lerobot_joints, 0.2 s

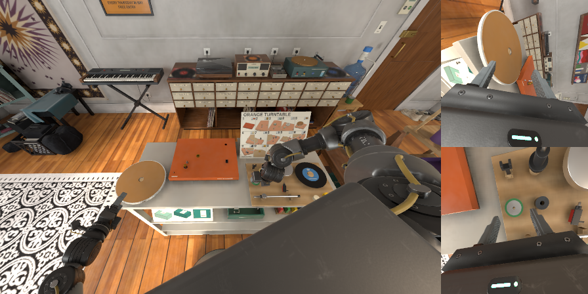R joints 63 58 -111 118 -45 -51 -24, 391 -377 81, 33 -12 -94, -34 -94 0, 64. L joints -7 13 11 101 -38 -20 -104, 534 276 127, 85 -37 -38, 10 -59 80, 76. Torso joints 897. Base. Head -24 49. Camera 121 -32 790, 60 -27 -75, -41 -91 0
{"right_j1.pos": 63.5, "right_j2.pos": 57.7, "right_j3.pos": -111.5, "right_j4.pos": 117.8, "right_j5.pos": -45.2, "right_j6.pos": -50.9, "right_j7.pos": -23.9, "right_grip.pos": 58, "left_j1.pos": -6.6, "left_j2.pos": 12.9, "left_j3.pos": 10.8, "left_j4.pos": 101.0, "left_j5.pos": -37.7, "left_j6.pos": -19.5, "left_j7.pos": -103.7, "left_grip.pos": 69, "t1.pos": 896.9, "forward.pos": 0.0, "left.pos": 0.0, "turn_left.pos": 0.0, "pan.pos": -24.0, "tilt.pos": 48.9}

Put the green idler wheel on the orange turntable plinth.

{"right_j1.pos": 62.0, "right_j2.pos": 56.3, "right_j3.pos": -113.3, "right_j4.pos": 112.9, "right_j5.pos": -38.5, "right_j6.pos": -49.5, "right_j7.pos": -29.0, "right_grip.pos": 58, "left_j1.pos": -6.6, "left_j2.pos": 12.9, "left_j3.pos": 10.7, "left_j4.pos": 100.9, "left_j5.pos": -37.7, "left_j6.pos": -19.5, "left_j7.pos": -103.8, "left_grip.pos": 69, "t1.pos": 897.2, "forward.pos": 0.0, "left.pos": 0.0, "turn_left.pos": 0.0, "pan.pos": -24.0, "tilt.pos": 48.9}
